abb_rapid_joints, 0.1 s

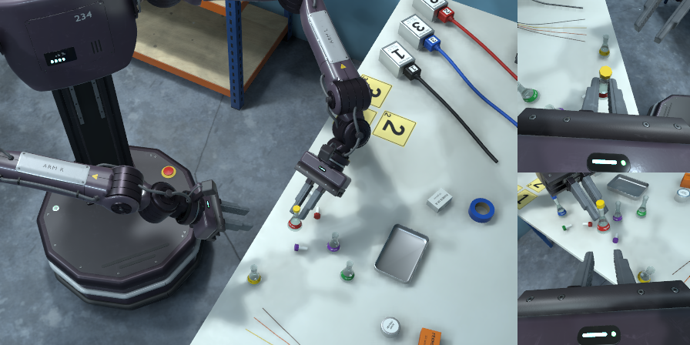R joints 86 8 -103 74 -22 11 81, 552 226 125, 14 80 -58, 99 -17 0, 28. L joints 62 74 -74 80 -43 40 43, 566 348 100, 39 -72 -57, -88 -47 0, 12. Torso joints 688. Camera 1343 -44 1527, -52 20 -83, 37 93 -1
T_ROB_R: MoveAbsJ [85.5,7.9,-102.7,74.2,-21.9,10.5,81.3], vmax, fine, tool0;
T_ROB_R: g_MoveTo 28.3;
T_ROB_L: MoveAbsJ [61.9,74.4,-73.9,79.9,-43.2,39.7,43.3], vmax, fine, tool0;
T_ROB_L: g_MoveTo 11.8;
Set_torso [688.2];

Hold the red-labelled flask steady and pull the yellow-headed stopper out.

T_ROB_R: MoveAbsJ [85.2,7.1,-102.7,73.3,-21.9,10.6,81.2], vmax, fine, tool0;
T_ROB_L: MoveAbsJ [63.2,69.0,-76.4,77.2,-46.9,41.4,36.8], vmax, fine, tool0;
T_ROB_L: g_MoveTo 0.0;
